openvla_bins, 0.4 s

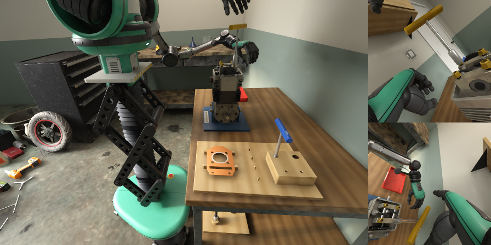R 196 -429 690, 37 87 32, 52 -48 71, 96, tips 11 -30 114, 24 128 113, 5 135 117, -15 130 111, -34 115 94. L 312 -293 849, 32 95 -4, -32 15 94, 16, tips 15 -31 124, 21 -62 125, 4 -62 125, -12 -63 122, -28 -65 109. Base. Camera 1242, -6 -86 -51

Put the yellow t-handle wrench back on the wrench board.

135 133 122 118 154 141 255 128 128 128 128 128 128 128 128 128 128 128 128 128 128 128 128 128 128 128 128 128 43 128 128 128 128 128 128 128 128 128 128 128 128 128 128 128 128 128 128
